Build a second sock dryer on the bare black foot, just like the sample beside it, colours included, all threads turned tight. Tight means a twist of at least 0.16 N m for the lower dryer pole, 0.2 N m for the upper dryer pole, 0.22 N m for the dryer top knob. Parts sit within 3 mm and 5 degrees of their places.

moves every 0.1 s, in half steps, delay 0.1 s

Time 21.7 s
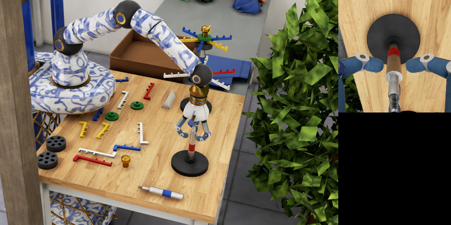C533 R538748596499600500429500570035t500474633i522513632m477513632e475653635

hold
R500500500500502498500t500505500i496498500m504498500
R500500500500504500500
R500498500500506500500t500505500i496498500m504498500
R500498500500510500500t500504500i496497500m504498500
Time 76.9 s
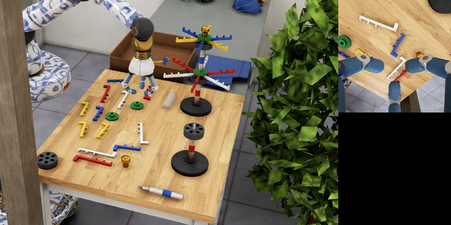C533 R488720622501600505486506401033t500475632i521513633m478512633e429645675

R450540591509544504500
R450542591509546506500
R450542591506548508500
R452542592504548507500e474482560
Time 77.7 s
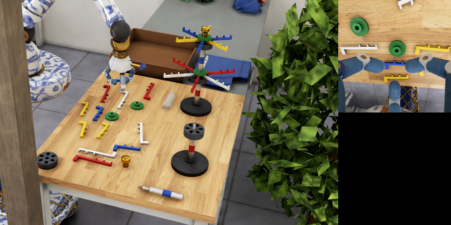C533 R467739663502599514425510435033t500475632i521513633m478512633e416633700

R453544586496548507500
R455544586494548507500
R456546584492548506500
R456550582490548506500
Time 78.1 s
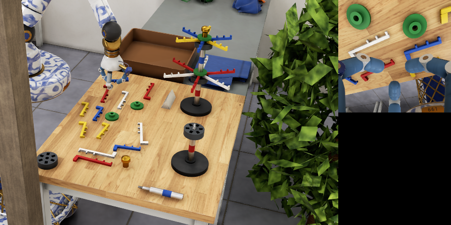C533 R457749682501599511406505467033t500475632i521513633m478512633e409632712

R459552581489548504500
R460554577489546504500
R468552558491536502500
R479544538494524501500
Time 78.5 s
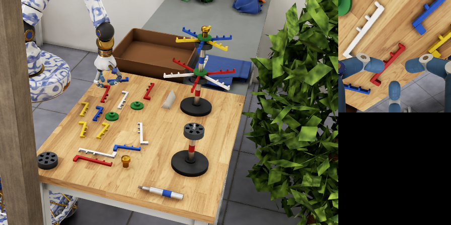C533 R448761700500600503400500502033t500475632i521513633m478512633e404636728

R490526518498512500500e500520527
Re500508510
R500500500500500500500
hold
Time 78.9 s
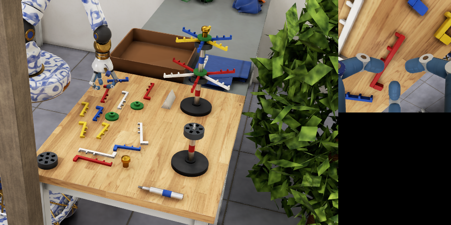C533 R445768705500600500401500513033t500475632i521513633m478512633e403641734

hold
R502526509502500500500
R501554515
R502556509
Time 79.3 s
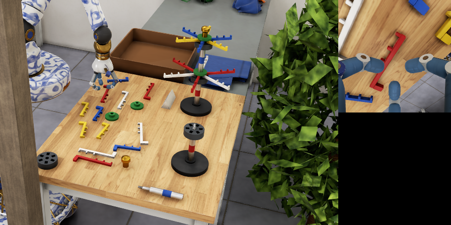C533 R445770706500600500401500513033t500475632i521513633m478512633e405642735

R500542502
R498530500
R500522500
hold
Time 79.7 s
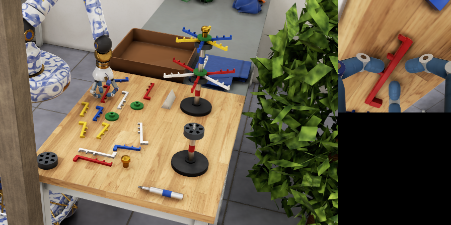C533 R445780707500600501401500513033t500475632i521513633m478512633e412649736

R500502500
hold
hold
Rt500503500i498498500m502499500
Rt500505500i496497500m504498500
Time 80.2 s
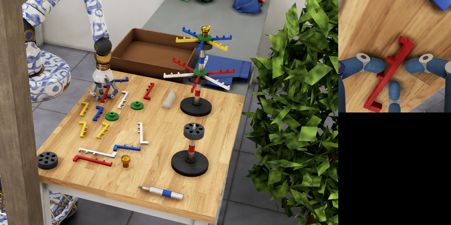C533 R445782707500600501401500513033t500475632i521513633m478512633e413650735

Rt500505500m504498500
Rt500504500i496498500m504498500
Rt500503500i496498500m504498500
Rt500503500i496498500m504498500
